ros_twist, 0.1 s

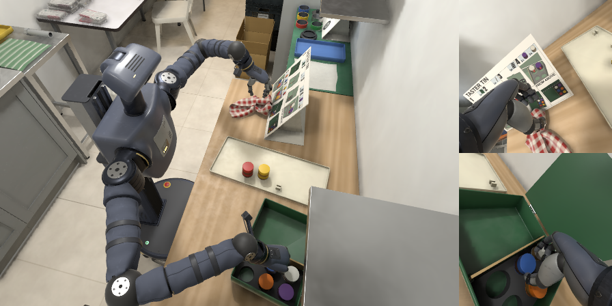R 578 -348 87, 3 -6 -100, 97 23 1, 33, tips 15 13 125, 15 80 126, 6 44 74, -10 40 63, -22 40 57. L 450 329 205, 0 0 -100, -100 0 0, 40, tips 15 -19 124, 21 -74 125, 4 -75 125, -12 -75 122, -28 -77 109. Base. Camera 470 -594 1002, -10 58 -81, 99 16 0

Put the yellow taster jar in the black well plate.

right_twist: {linear: {x: -0.023, y: 0.140, z: 0.098}, angular: {x: 0.00, y: -0.01, z: 0.08}}
right_gripper: {position: 0.033}
right_thumb: {thumb_x: 0.000, thumb_y: 0.000, thumb_z: 0.000}
right_index: {index_x: 0.000, index_y: 0.000, index_z: 0.000}
right_middle: {middle_x: 0.000, middle_y: 0.000, middle_z: 0.000}
right_ring: {ring_x: 0.000, ring_y: 0.000, ring_z: 0.000}
right_little: {little_x: 0.000, little_y: 0.000, little_z: 0.000}
left_twist: {linear: {x: 0.000, y: 0.000, z: 0.000}, angular: {x: 0.00, y: 0.00, z: 0.00}}
left_gripper: {position: 0.040}
left_thumb: {thumb_x: 0.000, thumb_y: 0.000, thumb_z: 0.000}
left_index: {index_x: 0.000, index_y: 0.000, index_z: 0.000}
left_middle: {middle_x: 0.000, middle_y: 0.000, middle_z: 0.000}
left_ring: {ring_x: 0.000, ring_y: 0.000, ring_z: 0.000}
left_little: {little_x: 0.000, little_y: 0.000, little_z: 0.000}
cmd_vel: {linear: {x: 0.000, y: 0.000}, angular: {z: 0.00}}
